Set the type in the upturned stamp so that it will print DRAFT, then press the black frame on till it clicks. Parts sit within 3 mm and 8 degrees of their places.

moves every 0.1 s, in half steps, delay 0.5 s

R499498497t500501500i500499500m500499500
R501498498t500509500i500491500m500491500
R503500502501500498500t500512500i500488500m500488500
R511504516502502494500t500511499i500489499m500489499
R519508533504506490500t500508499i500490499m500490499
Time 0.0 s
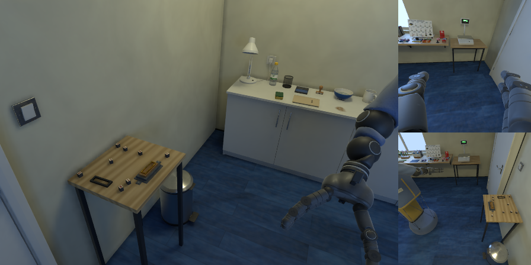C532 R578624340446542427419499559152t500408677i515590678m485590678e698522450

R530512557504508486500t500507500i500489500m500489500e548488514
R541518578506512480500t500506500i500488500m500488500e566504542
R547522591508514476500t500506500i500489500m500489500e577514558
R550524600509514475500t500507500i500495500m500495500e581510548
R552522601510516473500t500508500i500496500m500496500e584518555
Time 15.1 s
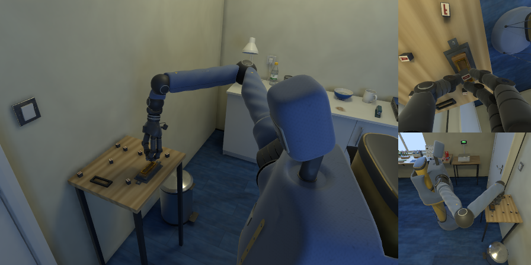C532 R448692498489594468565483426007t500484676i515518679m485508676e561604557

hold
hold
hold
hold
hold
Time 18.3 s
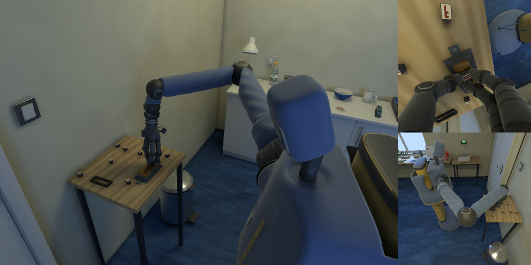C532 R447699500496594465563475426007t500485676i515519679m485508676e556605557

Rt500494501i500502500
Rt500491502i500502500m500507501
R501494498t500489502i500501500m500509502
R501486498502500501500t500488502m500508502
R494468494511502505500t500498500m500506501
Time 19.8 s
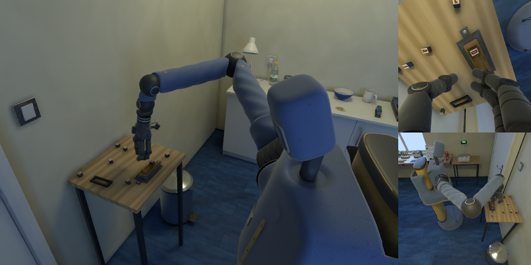C532 R430687495479598499547510412028t500474677i515525678m485524678e537588548

R389500477480530494500e408510451
R389504477479530489500e400512442
R393510478481528486500e393516433
R413522481486522484500e399522432
R434530485491518485500
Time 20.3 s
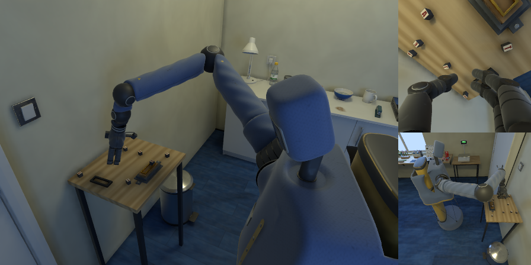C532 R400687489470595511516516403028t500474677i515525678m485524678e511582535

R460530492494512487500
R482526495498506492500
R495516497499502497500
R500508496
R501500498
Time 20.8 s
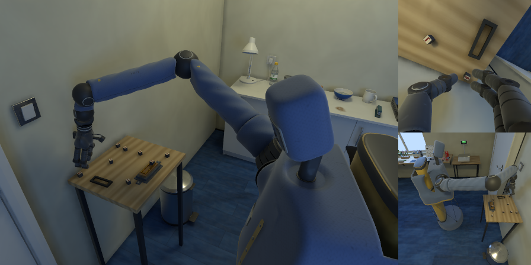C532 R372692483485599500492499400028t500474677i515525678m485524678e484586517

hold
hold
hold
hold
hold
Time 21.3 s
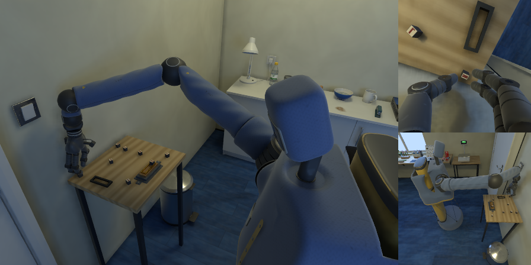C532 R368697482491600498488497401028t500474677i515525678m485524678e479589513

R502500497
R502504497
R502514497
R502522497t500502500i500498500m500498501
R501526498t500503499i500497499m500499500
R501526498t500503500i500496500m500498500
R502516497t500505500i500495500m500495500
R502506497
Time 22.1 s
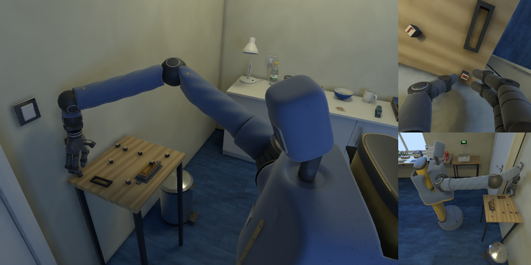C532 R368699482491600499488497401028t500474677i515525678m485524678e479590514

Rt500505500i500495500m500495500
Rt500502500i500499500m500499500
Rt500503499i500497499m500497499
Rt500506497i500495498m500495498
Rt500509496i500493497m500492497
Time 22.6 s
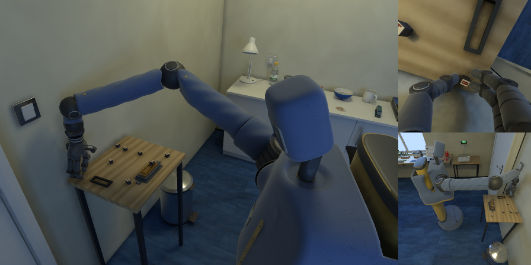C532 R368705482491600499488497401020t500478677i515520678m485521678e478594514

Rt500508497i500495498
Rm500492497
hold
Ri500499500m500491497
R501492498
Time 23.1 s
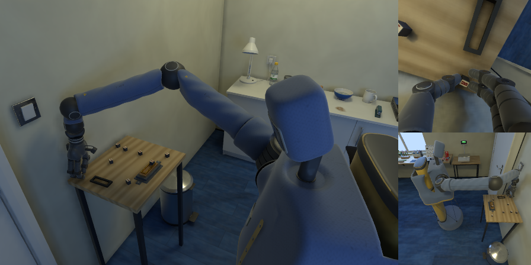C532 R368706482491600499488497401012t500482676i515515677m485518678e478594514

R504484498501502503500
R513464499503506507500e520484513
R528444501504512512500e538472526
R552432504505524518500
R574432506504536519500
R596448509502544520500
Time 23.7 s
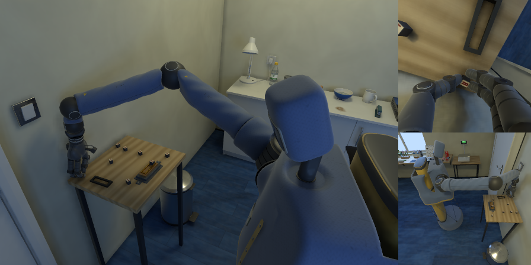C532 R368704482490599499487497401009t500484675i515511675m485519678e479593515

R610468510496552521500e601508573
R615486513493556519500e598514566
R614496510489554514500e588518555
R612500509487554506500e577520546
R613498512484556499500e570520539
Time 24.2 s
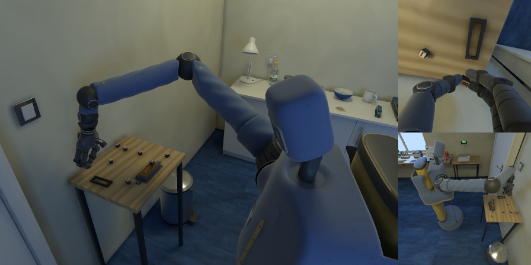C532 R384689484475596508462497408009t500484675i515511675m485519678e499587529

R612498514483556494500e564518533
R610498513481556488500e556508523
R606504512485554483500e546482510
R597510511488552481500e539456498
R577518509491542480500e524448489
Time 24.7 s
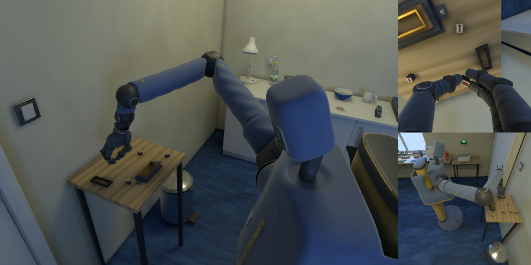C532 R415687488469594513421482441008t500484675i515511675m485519678e523590544

R558524506495532482500e508468491
R533526504497520486500e495494497
R515526502498508492500
R504518500
R504508498
